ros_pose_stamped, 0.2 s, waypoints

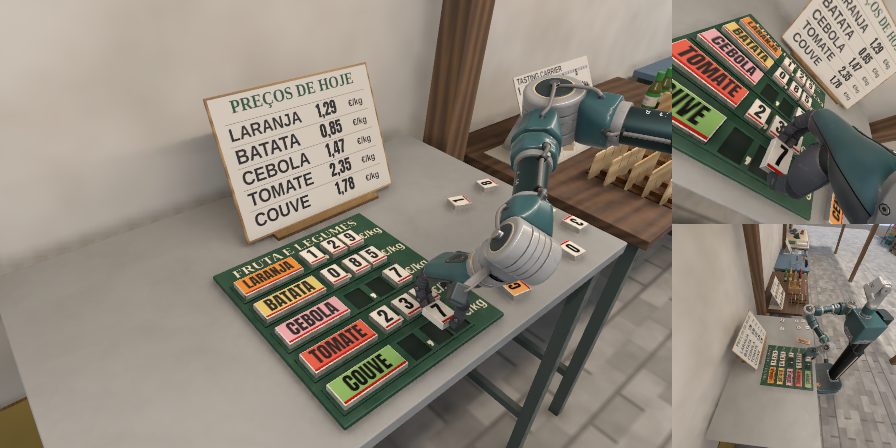R 398 114 951, -1 -9 -100, 99 -16 1, 42, tips 15 18 124, 23 75 125, 7 75 125, -11 43 56, -22 42 51. Base. Camera 145 678 1536, 54 -62 -58, -74 -67 3
pose: {position: {x: 0.3985, y: 0.1141, z: 0.9507}, orientation: {x: 0.761, y: 0.647, z: -0.033, w: 0.034}}
gripper: {position: 0.0416}
thumb: {thumb_x: 0.0155, thumb_y: 0.0181, thumb_z: 0.1243}
index: {index_x: 0.0233, index_y: 0.0747, index_z: 0.1252}
middle: {middle_x: 0.0067, middle_y: 0.0746, middle_z: 0.1255}
ring: {ring_x: -0.0105, ring_y: 0.0432, ring_z: 0.0561}
little: {little_x: -0.0222, little_y: 0.0420, little_z: 0.0508}
base: {forward: 0.0000, left: 0.0000, turn_left: 0.000}

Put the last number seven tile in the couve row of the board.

pose: {position: {x: 0.4019, y: 0.1148, z: 0.9493}, orientation: {x: 0.761, y: 0.647, z: -0.035, w: 0.033}}
gripper: {position: 0.0265}
thumb: {thumb_x: 0.0159, thumb_y: 0.0316, thumb_z: 0.1223}
index: {index_x: 0.0228, index_y: 0.0690, index_z: 0.1243}
middle: {middle_x: 0.0063, middle_y: 0.0685, middle_z: 0.1238}
ring: {ring_x: -0.0103, ring_y: 0.0430, ring_z: 0.0559}
little: {little_x: -0.0215, little_y: 0.0412, little_z: 0.0515}
base: {forward: 0.0017, left: 0.0005, turn_left: 0.002}
